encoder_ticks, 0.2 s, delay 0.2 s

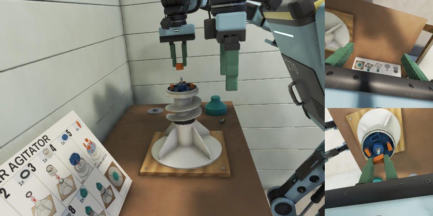R joints 140 21 -98 97 -67 89 -13, 467 -57 353, -1 0 -100, 100 -6 -1, 23. L joints 11 131 35 131 130 -75 53, 341 265 380, 0 0 -100, 0 100 0, 110. Torso joints 417. Base. Camera 394 762 507, 17 -92 -36, -99 -14 -9
3638,2288,931,3147,1285,3056,1899,23,2174,3535,2442,3535,3523,1190,2654,110,417,0,0,2048

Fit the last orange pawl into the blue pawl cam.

3593,2235,901,3144,1247,2992,1899,0,2171,3535,2441,3536,3521,1193,2654,110,419,0,0,2048
